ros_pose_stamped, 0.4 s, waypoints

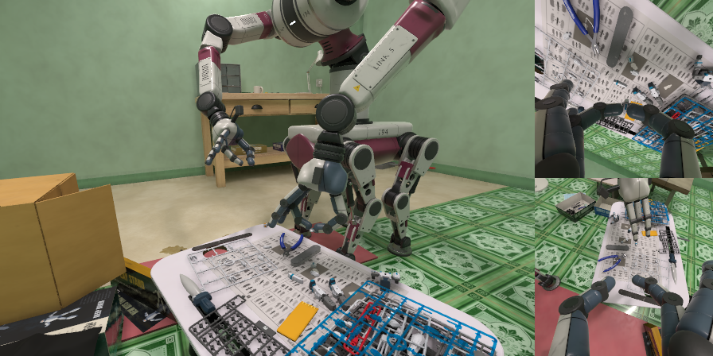R 558 192 483, -18 74 -65, 90 39 18, 23, tips 0 -22 145, 23 102 129, 0 20 147, -23 103 129. L 512 459 375, 24 1 -97, -61 78 -14, 4, tips 0 13 129, 23 -78 145, 0 -8 131, -23 -78 145. Camera 788 868 608, -39 -89 -24, -91 41 -3
right_pose: {position: {x: 0.5580, y: 0.1915, z: 0.4831}, orientation: {x: -0.469, y: -0.779, z: -0.295, w: 0.295}}
right_gripper: {position: 0.0235}
right_thumb: {thumb_x: 0.0000, thumb_y: -0.0216, thumb_z: 0.1449}
right_index: {index_x: 0.0230, index_y: 0.1023, index_z: 0.1290}
right_middle: {middle_x: 0.0000, middle_y: 0.0196, middle_z: 0.1467}
right_ring: {ring_x: -0.0230, ring_y: 0.1028, ring_z: 0.1289}
left_pose: {position: {x: 0.5122, y: 0.4590, z: 0.3747}, orientation: {x: -0.332, y: 0.935, z: -0.035, w: 0.118}}
left_gripper: {position: 0.0037}
left_thumb: {thumb_x: 0.0000, thumb_y: 0.0129, thumb_z: 0.1292}
left_index: {index_x: 0.0230, index_y: -0.0779, index_z: 0.1453}
left_middle: {middle_x: 0.0000, middle_y: -0.0085, middle_z: 0.1305}
left_ring: {ring_x: -0.0230, ring_y: -0.0778, ring_z: 0.1453}

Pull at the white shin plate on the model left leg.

right_gripper: {position: 0.0237}
right_thumb: {thumb_x: 0.0000, thumb_y: -0.0215, thumb_z: 0.1449}
right_index: {index_x: 0.0230, index_y: 0.1030, index_z: 0.1286}
right_middle: {middle_x: 0.0000, middle_y: 0.0204, middle_z: 0.1470}
left_pose: {position: {x: 0.5059, y: 0.5089, z: 0.3420}, orientation: {x: -0.536, y: 0.842, z: -0.013, w: 0.063}}
left_gripper: {position: 0.0000}
left_thumb: {thumb_x: 0.0000, thumb_y: 0.0095, thumb_z: 0.1277}
left_middle: {middle_x: 0.0000, middle_y: 0.0002, middle_z: 0.1246}
left_ring: {ring_x: -0.0230, ring_y: -0.0777, ring_z: 0.1453}
